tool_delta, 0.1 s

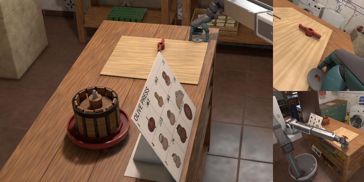R 260 1122 1999, -4 97 -22, -97 1 25, 39, tips 15 8 122, 15 86 123, 6 37 87, -9 31 79, -18 33 70. Base. Camera 1137, -3 58 81, 100 5 0

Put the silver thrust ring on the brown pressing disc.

R500500500500500500499t500502500i500498500m500500500r500500500l500500500 B500500500
